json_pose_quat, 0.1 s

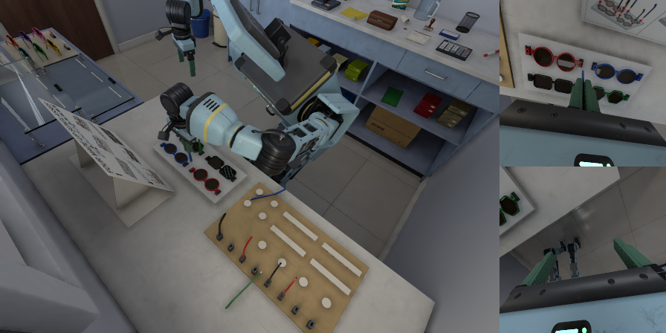R 401 -278 204, 0 0 -100, 0 -100 0, 110. L 558 86 133, -1 2 -100, 29 -96 -2, 4. Base. Camera 702 662 793, -35 -49 -80, -85 52 6
{"right": {"position": [0.401, -0.278, 0.204], "rotation": [0.000, 1.000, 0.000, 0.000], "gripper": 0.110}, "left": {"position": [0.558, 0.086, 0.133], "rotation": [0.008, -0.989, -0.147, 0.002], "gripper": 0.004}, "base": [0.000, 0.000, 0.000]}

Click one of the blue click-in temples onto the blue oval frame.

{"left": {"position": [0.560, 0.060, 0.124], "rotation": [0.004, -0.989, -0.147, 0.000], "gripper": 0.000}}
